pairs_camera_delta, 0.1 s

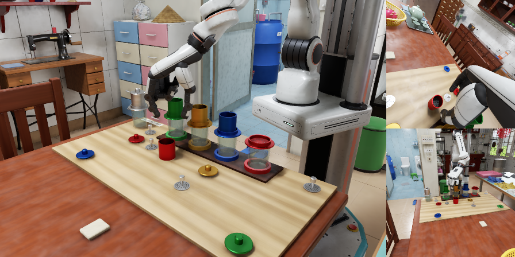R -65 -47 868, 2 92 38, -99 -4 14, 37, tips 21 26 176, 21 107 178, 9 62 105, -14 57 94, -31 55 85. Camera 1189, -1 -92 -38

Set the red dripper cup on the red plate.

position x=-11 y=+29 z=+5 rotation rx=-0.4 ry=-0.3 rz=+0.8 grip=+1 thumb thumb_x=+0 thumb_y=+0 thumb_z=+0 index index_x=+0 index_y=+0 index_z=+0 middle middle_x=+0 middle_y=+0 middle_z=+0 ring ring_x=+0 ring_y=+0 ring_z=+0 little little_x=+0 little_y=+0 little_z=+0
